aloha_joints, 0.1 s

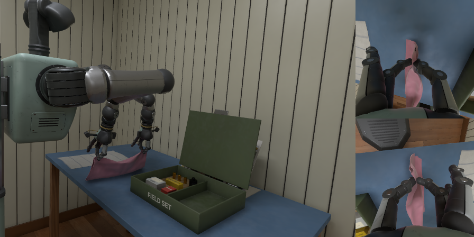R joints 99 6 -105 115 -58 3 111, 342 103 931, -9 25 -96, 5 97 25, 0, tips 0 -5 145, 23 78 145, 0 10 145, -23 78 145. L joints 106 3 -125 78 -71 13 -109, 608 95 929, 11 23 -97, 0 -97 -24, 0, tips 0 5 145, 23 -85 143, 0 -11 146, -23 -87 141. Torso joints 748. Base. Camera -175 -929 1266, 71 70 -11, 70 -71 7
[1.857, 0.060, -2.181, 1.353, -1.247, 0.222, -1.909, 0.00, 0.000, 0.005, 0.145, 0.023, -0.085, 0.143, 0.000, -0.011, 0.146, -0.023, -0.087, 0.141, 1.731, 0.102, -1.829, 2.014, -1.017, 0.044, 1.942, 0.00, 0.000, -0.005, 0.145, 0.023, 0.078, 0.145, 0.000, 0.010, 0.145, -0.023, 0.078, 0.145, 0.748, 0.000, 0.000, 0.000]

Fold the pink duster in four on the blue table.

[1.890, 0.089, -2.186, 1.381, -1.270, 0.233, -1.927, 0.00, 0.000, -0.024, 0.125, 0.023, -0.088, 0.140, 0.000, 0.034, 0.114, -0.023, -0.089, 0.140, 1.741, 0.080, -1.798, 1.988, -1.021, 0.066, 1.951, 0.00, 0.000, 0.024, 0.125, 0.023, 0.077, 0.146, 0.000, -0.031, 0.116, -0.023, 0.078, 0.145, 0.748, 0.000, 0.000, 0.000]
